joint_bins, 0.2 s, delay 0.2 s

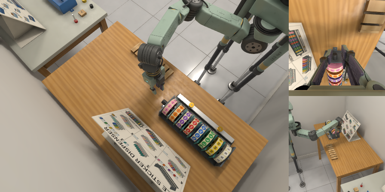R joints 68 106 -79 84 -65 98 111, 727 -180 128, 0 19 -98, -100 0 0, 26. Torso joints 585. Base. Camera 979 15 904, -22 -26 -94, -70 72 -3

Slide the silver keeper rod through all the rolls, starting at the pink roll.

138 134 137 130 136 136 126 148 128 128 128 128
